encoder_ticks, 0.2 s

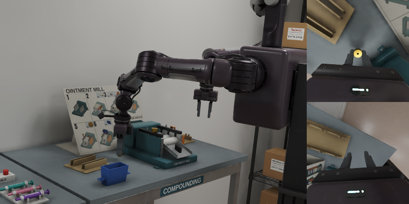R joints 125 63 -132 104 -76 12 18, 460 -359 151, 0 0 -100, -95 -32 0, 40. L joints 91 17 -115 63 -68 11 -14, 588 135 38, 1 0 -100, 47 -88 0, 24. Torso joints 802. Base. Camera -428 1528 549, 52 -84 -17, -84 -54 8
3468,2761,546,3229,1184,2186,2256,40,3086,2243,745,2769,1271,2174,1891,24,802,0,0,2048

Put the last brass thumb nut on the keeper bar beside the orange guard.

3464,2762,544,3230,1189,2183,2257,40,3134,2259,767,2802,1222,2196,2044,18,805,0,0,2048
